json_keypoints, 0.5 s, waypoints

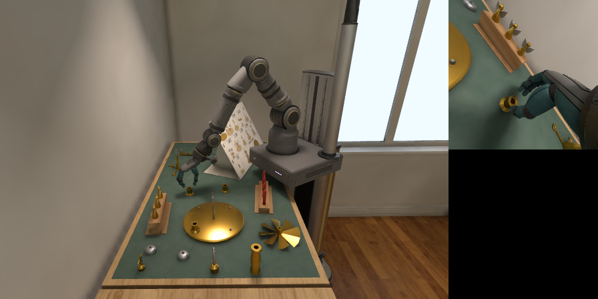R 495 -75 853, 0 0 -100, 96 -27 0, 33, tips 13 17 105, 20 62 105, 6 62 105. Base. Camera 831 808 1414, -46 -79 -40, -86 50 -1
{"arm": {"points": [494.7, -74.6, 972.5, 469.8, -68.0, 852.4, 520.5, -82.0, 852.6], "thumb": [13.2, 16.8, 104.5], "index": [19.8, 62.0, 105.5], "middle": [5.7, 61.9, 105.5]}, "base": [0.0, 0.0, 0.000]}

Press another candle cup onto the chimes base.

{"arm": {"points": [494.4, -74.3, 940.7, 477.2, -69.8, 820.6, 512.6, -79.6, 820.8], "thumb": [12.3, 24.0, 104.5], "index": [19.8, 52.3, 105.5], "middle": [5.7, 52.1, 105.5]}, "base": [0.2, 0.0, 0.000]}
